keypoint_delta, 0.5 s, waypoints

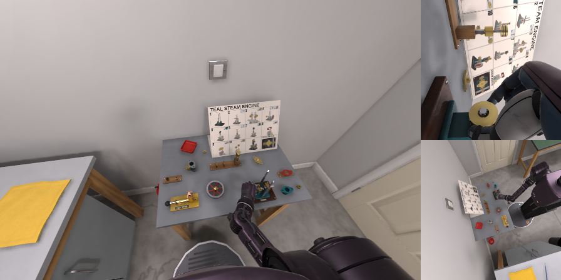R 204 644 266, 70 61 36, -16 -36 92, 17, tips 15 18 104, 12 57 105, 6 38 53, -8 36 47, -19 35 42. Base. Camera 710, 0 75 66, 100 0 0

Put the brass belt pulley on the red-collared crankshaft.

R502500500501504490498496510t499493500i500508500m500500505r500499504l500498504 B500500500
